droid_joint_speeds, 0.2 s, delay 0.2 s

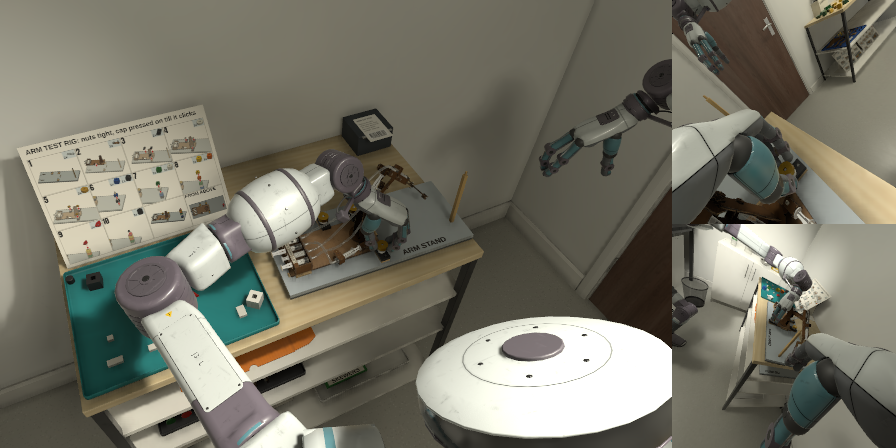R joints -22 127 52 65 149 -82 -83, 805 -449 222, 0 1 -100, 9 100 1, 119, tips 21 -14 152, 30 130 154, 6 130 155. L joints 117 38 -79 96 106 -65 -38, 739 14 64, 0 0 -100, 2 100 0, 21, tips 25 -35 154, 34 -76 154, 9 -76 153. Torso joints 292. Base. Camera -36 240 1015, 66 -9 -75, -10 -99 4

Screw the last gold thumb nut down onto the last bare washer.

[0.01, 0.00, 0.00, 0.01, 0.00, 0.00, 0.01, 0.00, 0.000, 0.000, 0.000, 0.000, 0.000, 0.000, 0.000, 0.000, 0.000, 0.00, 0.03, -0.01, 0.04, -0.05, 0.05, 0.13, 0.80, 0.003, 0.006, -0.004, 0.000, 0.000, 0.000, 0.000, -0.007, 0.000, 0.000, 0.000, 0.000, 0.00]
